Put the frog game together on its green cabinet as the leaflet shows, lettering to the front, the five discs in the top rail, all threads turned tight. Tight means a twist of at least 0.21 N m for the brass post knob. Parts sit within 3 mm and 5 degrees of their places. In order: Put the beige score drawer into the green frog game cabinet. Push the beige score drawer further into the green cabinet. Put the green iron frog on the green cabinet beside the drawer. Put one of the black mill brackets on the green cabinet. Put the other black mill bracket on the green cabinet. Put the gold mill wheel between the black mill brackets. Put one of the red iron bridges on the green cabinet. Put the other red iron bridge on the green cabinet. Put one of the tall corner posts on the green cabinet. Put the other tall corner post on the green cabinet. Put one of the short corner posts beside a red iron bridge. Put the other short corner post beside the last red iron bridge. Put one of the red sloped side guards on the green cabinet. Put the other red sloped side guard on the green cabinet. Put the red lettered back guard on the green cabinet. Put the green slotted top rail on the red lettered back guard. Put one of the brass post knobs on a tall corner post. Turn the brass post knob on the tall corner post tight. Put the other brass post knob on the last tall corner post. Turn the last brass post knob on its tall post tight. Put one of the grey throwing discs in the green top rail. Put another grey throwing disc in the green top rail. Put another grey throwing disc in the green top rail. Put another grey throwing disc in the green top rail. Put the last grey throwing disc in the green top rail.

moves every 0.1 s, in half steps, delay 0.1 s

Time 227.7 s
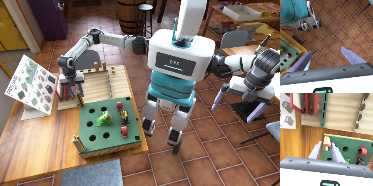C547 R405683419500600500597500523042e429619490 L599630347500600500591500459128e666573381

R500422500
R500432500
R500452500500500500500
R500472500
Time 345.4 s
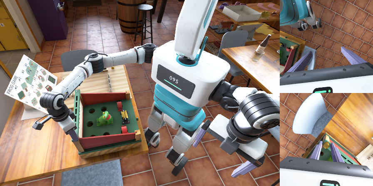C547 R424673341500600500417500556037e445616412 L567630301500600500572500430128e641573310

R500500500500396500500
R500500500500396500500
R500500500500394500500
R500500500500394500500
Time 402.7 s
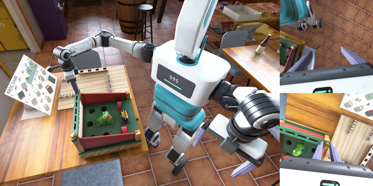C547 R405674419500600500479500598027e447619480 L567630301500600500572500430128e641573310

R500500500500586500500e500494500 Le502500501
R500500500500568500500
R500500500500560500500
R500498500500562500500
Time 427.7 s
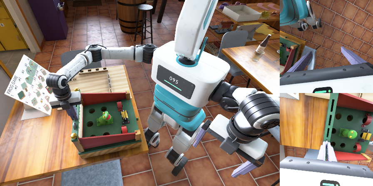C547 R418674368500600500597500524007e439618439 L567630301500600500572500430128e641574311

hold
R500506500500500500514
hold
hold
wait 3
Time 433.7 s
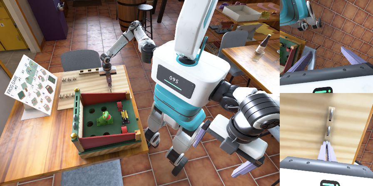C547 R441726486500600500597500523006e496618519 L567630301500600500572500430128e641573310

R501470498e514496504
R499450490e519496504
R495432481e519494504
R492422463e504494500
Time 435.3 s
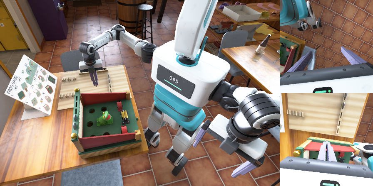C547 R429675433500600500597500524006e459618497 L567630301500600500572500430128e641573310

R476460405
R475462404
R475466404e451490409
R474472402e457486406
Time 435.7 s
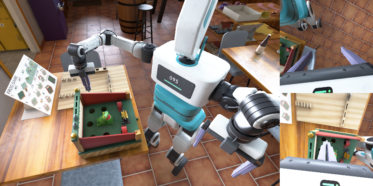C547 R424666412501600500597499524006e446617477 L567630301500600500572500430128e641573310

R474480402e466484404
R473492403
R471500407499502502500
R477514424
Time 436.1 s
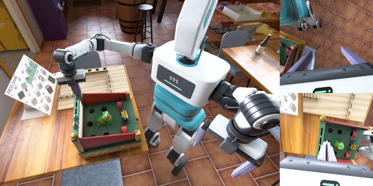C547 R418662390501600501597499524006e439615456 L567630301500600500572500430128e641574310

R483526446
R491526472
R497520494
R500512500
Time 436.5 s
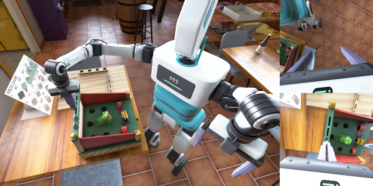C547 R414667380500600500597500523006e439616449 L567630301500600500572500430128e641574310

R499506502
hold
hold
hold
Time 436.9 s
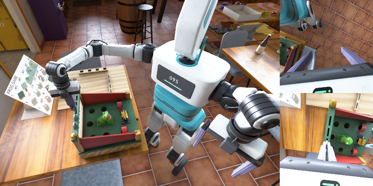C547 R414668380500600500597500523006e439617449 L567630301500600500572500430128e641574310

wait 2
R503504499500500500509
R504510500
R503510502
R502508501
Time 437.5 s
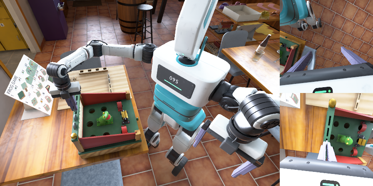C547 R415670380500600500597500523006e439617450 L567630301500600500572500430128e641574310

R501508498
R499508497
R500512500
R500516500
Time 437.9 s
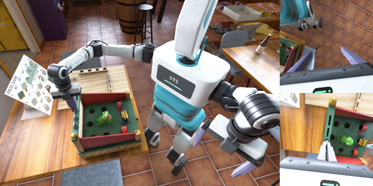C547 R415672380500600500597500523007e439618450 L567630301500600500572500430128e641574310

R500514500
R500512500
R500508500500498500509
hold
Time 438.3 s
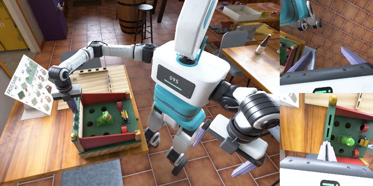C547 R415674380500600500597500524007e439619450 L567630301500600500572500430128e641573310

hold
hold
hold
hold
hold
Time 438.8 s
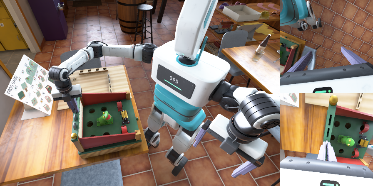C547 R415674380500600500597500524007e439619450 L567630301500600500572500430128e641574310

R502504501500500500514
hold
hold
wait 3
R500488500
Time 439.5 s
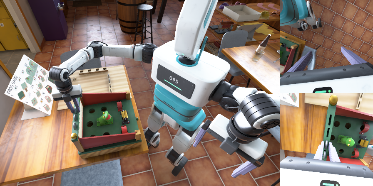C547 R415674380500600500597500524021e439619450 L567630301500600500572500430128e641574310

R499472502
R501458510
R504454525
R509462556
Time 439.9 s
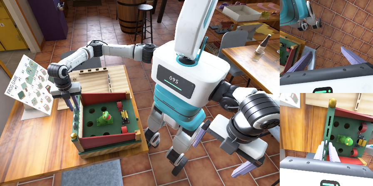C547 R415668382500600500597500524021e439616452 L567630301500600500572500430128e641574310

R513478586501502498503
R514496600
R517510602500500500500
R518520601
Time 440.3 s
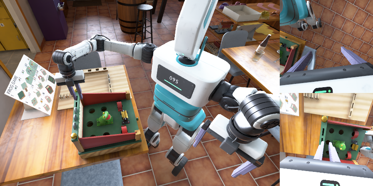C547 R418664401500600500597500523021e444617472 L567630301500600500572500430128e641574310

R519526599
R519532599
R518534596
R518536596
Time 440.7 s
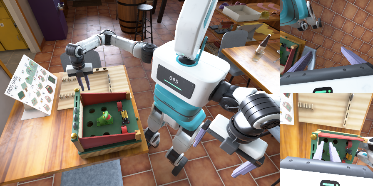C547 R422670423499600500597501524024e455618492 L567630301500600500572500430128e641574310

R519538594
R519540594
R519540594e573498561
R518540596e574500552
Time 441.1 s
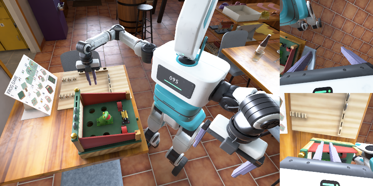C547 R427679444500600500597500524024e471617508 L567630301500600500572500430128e641574310

R517540595501500498503e573494545
R518540593e575494541
R518542593
R518542593
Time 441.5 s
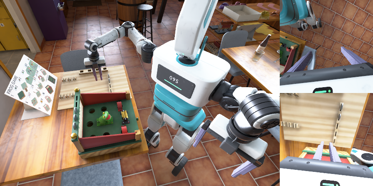C547 R431688465500600500597500524027e488616517 L567630301500600500572500430128e641573310

R518542593
R516544592e562498517
R516548592e555504513
R514554584e541510510
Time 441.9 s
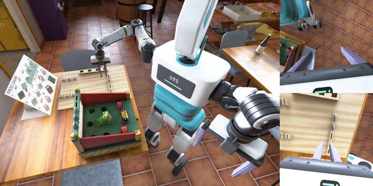C547 R435699486501600500597500524027e501616520 L567630301500600500572500430128e641574311

R512560574
R509564552
R505558528
R500542512
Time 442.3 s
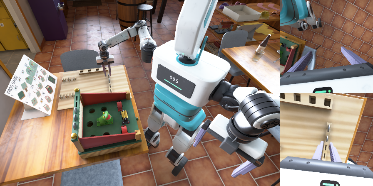C547 R438712500501600500597499524027e504618521 L567630301500600500572500430128e641573310

R501526503
R501512498
hold
hold
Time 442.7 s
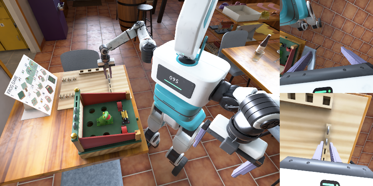C547 R438717501501600500597499524027e503618521 L567630301500600500572500430128e641573310

hold
hold
R499510502e501508503
R499522502e499514497
R498530499
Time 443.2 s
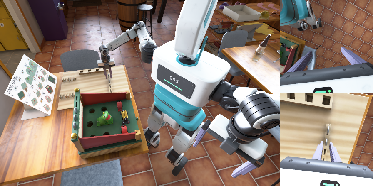C547 R438719501500600500597499524027e503620521 L567630301500600500572500430128e641573310

R500532500
R500526500
R500518500
R500510500
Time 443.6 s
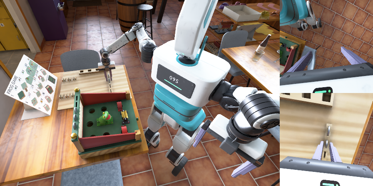C547 R438725501501600500597499524027e500621520 L567630301500600500572500430128e641573310

hold
hold
R500498500499500502473
hold
R500500500500500500500
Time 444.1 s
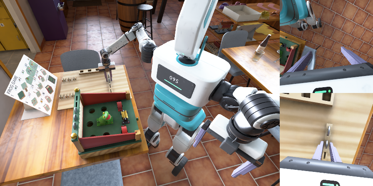C547 R438726501500600500597500523027e501621520 L567630301500600500572500430128e641573310

hold
hold
hold
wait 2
R500488500
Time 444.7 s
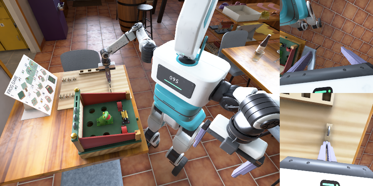C547 R438726501500600500597500524006e500621520 L567630301500600500572500430128e641573310

R501472498
R499450490
R495434476e511488504
R493428452e500492500 Le499498502
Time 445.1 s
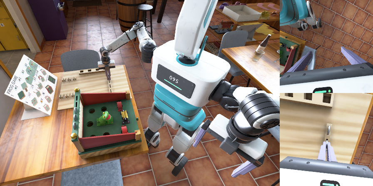C547 R437717499500600500597500524006e503618521 L567630301500600500572500430128e641573310

R489430431500498500500e486490496
R487438419e466494492
R486444413499498497500e457498491 Le499498502
R482446411498498499500e448504486
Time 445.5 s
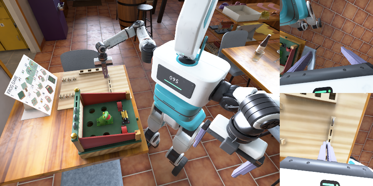C547 R435702484500600500597500525006e497617519 L567630301500600500572500430128e641573311

R483448409 Le499506497
R483448409
R482450411
R480450410
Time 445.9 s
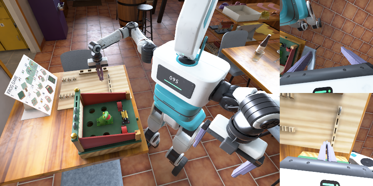C547 R431690464500600500597500525006e483618515 L567630301500600500572500430128e641574310

R479450409
R479450409
R480450410
R479452409
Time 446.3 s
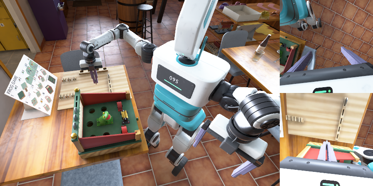C547 R426679443500600500597500525006e466618504 L567630301500600500572500430128e641574310

R477454408
R475458407500502500500
R475460407
R475466404
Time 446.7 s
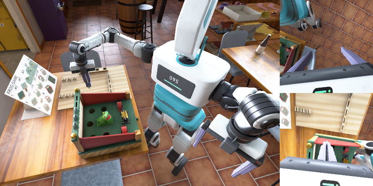C547 R421669423501600500597499524006e451618486 L567630301500600500572500430128e641574310

R473472403e454488411
R470482404e461484408
R470492411499502502500
R477506429
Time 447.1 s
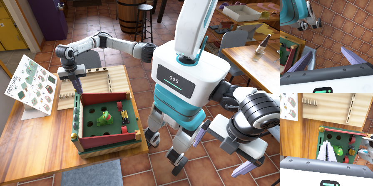C547 R415664401501600501597499524006e441616466 L567630301500600500572500430128e641573310

R482516448
R490520473
R497518494
R499512502
